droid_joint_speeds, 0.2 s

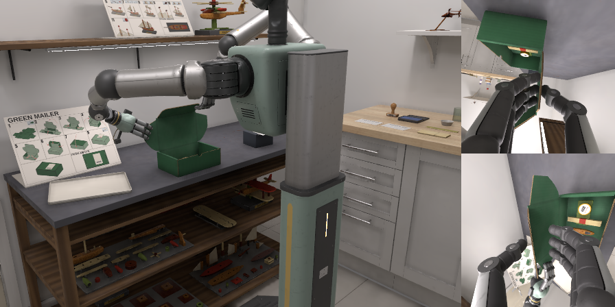R joints 129 19 -119 125 -64 -20 12, 566 -59 1092, 68 5 -74, -74 1 -68, 36, tips 0 -28 145, 23 26 146, 0 26 147, -23 26 147. L joints 87 41 -105 63 -41 58 -44, 648 163 976, -5 -85 -53, 100 0 -9, 0, tips 0 11 145, 23 -4 146, 0 -4 147, -23 -6 145. Torso joints 749. Base. Camera -849 1020 1423, 71 -63 -31, -67 -74 -1

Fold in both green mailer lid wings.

[0.01, 1.19, -0.20, 0.11, 0.79, 0.60, -1.17, 0.68, 0.000, 0.005, -0.001, 0.000, 0.000, 0.000, 0.000, 0.000, 0.000, 0.000, 0.000, 0.000, 0.00, 0.01, 0.00, 0.00, 0.00, 0.00, 0.00, 1.00, 0.000, 0.000, 0.000, 0.000, 0.000, 0.000, 0.000, 0.000, 0.000, 0.000, 0.000, 0.000, 0.001, 0.000, 0.000, 0.00]
